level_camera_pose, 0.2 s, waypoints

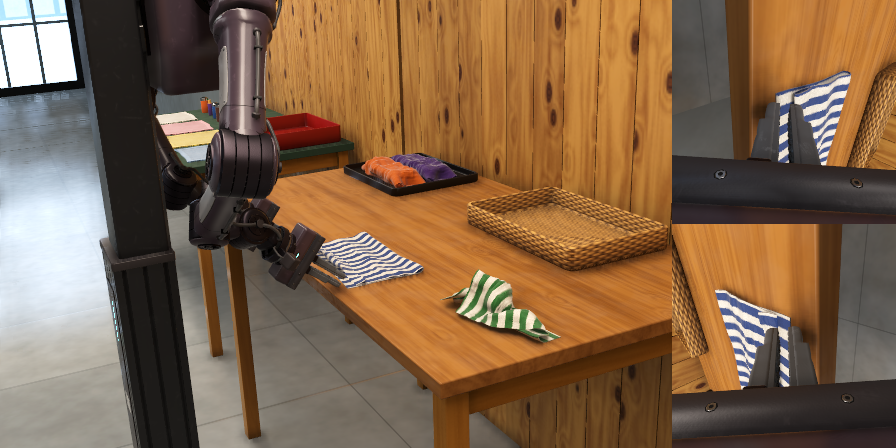R -35 564 1435, 72 62 31, -57 79 -24, 7. L -134 565 1664, 72 62 31, 57 -79 24, 7. Base. Camera 588, -2 30 95, 100 6 0
R491641609572562531443579476007 L466641666572562531557421524007 B500500500

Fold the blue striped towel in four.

R492640609567568529437573473017 L467640666568567529562426526017
